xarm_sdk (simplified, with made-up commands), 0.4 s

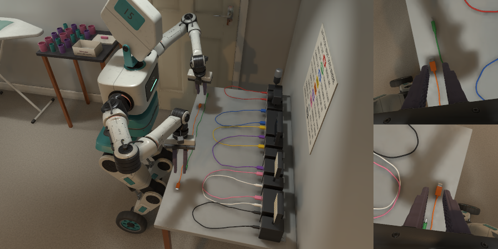R 337 -309 117, 3 -29 -96, -100 -9 0, 29. L 339 277 116, 3 30 -95, 100 -10 0, 27. Base. Camera 549 -1124 1159, -16 72 -68, 98 19 -2
right.set_servo_cartesian([336.7, -309.3, 117.0, 180.0, -17.2, -84.7])
right.set_gripper_position(190)
left.set_servo_cartesian([339.4, 277.0, 116.0, 179.8, -17.3, 84.5])
left.set_gripper_position(182)
base.move(0.0, 0.0, 0.0)

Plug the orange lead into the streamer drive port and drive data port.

right.set_servo_cartesian([324.8, -313.5, 66.7, 179.9, -16.8, -91.5])
left.set_servo_cartesian([328.0, 275.0, 66.3, 179.9, -17.0, 90.7])
base.move(-0.1, 0.0, 0.0)
